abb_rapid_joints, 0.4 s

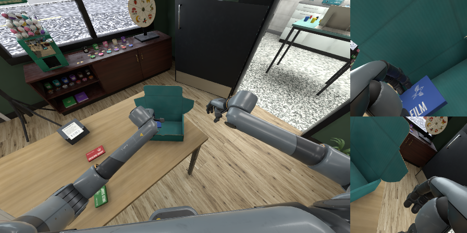R joints 12 65 -30 125 35 -60 44, 536 -244 221, 2 1 -100, 98 19 2, 45, tips 17 16 124, 26 78 125, 6 78 125, -15 78 121. L joints 20 22 -41 98 2 -70 50, 588 83 134, 3 0 -100, -100 2 -3, 55, tips 17 -10 124, 27 -81 125, 6 -81 124, -16 -81 121. Torso joints 786. Base. Head -6 50. Camera 127 -7 736, 63 -6 -77, -10 -100 0
T_ROB_R: MoveAbsJ [11.6,65.2,-30.5,124.8,35.0,-59.7,43.5], vmax, fine, tool0;
T_ROB_R: g_MoveTo 44.8;
T_ROB_R: Set_thumb [16.8,16.4,123.7];
T_ROB_R: Set_index [26.4,77.8,124.7];
T_ROB_R: Set_middle [5.6,77.6,124.7];
T_ROB_R: Set_ring [-15.4,78.0,120.9];
T_ROB_L: MoveAbsJ [20.4,22.1,-41.2,97.7,1.7,-70.3,49.5], vmax, fine, tool0;
T_ROB_L: g_MoveTo 54.6;
T_ROB_L: Set_thumb [17.3,-9.9,123.6];
T_ROB_L: Set_index [26.7,-81.0,124.8];
T_ROB_L: Set_middle [5.6,-81.0,124.3];
T_ROB_L: Set_ring [-15.6,-80.5,120.8];
Set_torso [786.1];
Set_base [0.0,0.0,0.0];
Set_head [-5.6,50.4];

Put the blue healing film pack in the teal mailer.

T_ROB_R: MoveAbsJ [11.6,65.1,-30.5,124.8,34.9,-59.8,43.6], vmax, fine, tool0;
T_ROB_R: g_MoveTo 45.1;
T_ROB_R: Set_thumb [16.6,16.1,123.6];
T_ROB_R: Set_index [26.9,78.2,124.7];
T_ROB_R: Set_middle [5.6,77.6,124.9];
T_ROB_R: Set_ring [-15.8,78.0,120.9];
T_ROB_L: MoveAbsJ [28.9,13.5,-46.0,83.2,1.7,-64.8,49.0], vmax, fine, tool0;
T_ROB_L: g_MoveTo 39.9;
T_ROB_L: Set_thumb [17.6,-31.9,120.6];
T_ROB_L: Set_index [25.7,-69.9,123.7];
T_ROB_L: Set_middle [5.6,-75.3,123.3];
T_ROB_L: Set_ring [-15.6,-77.7,121.2];
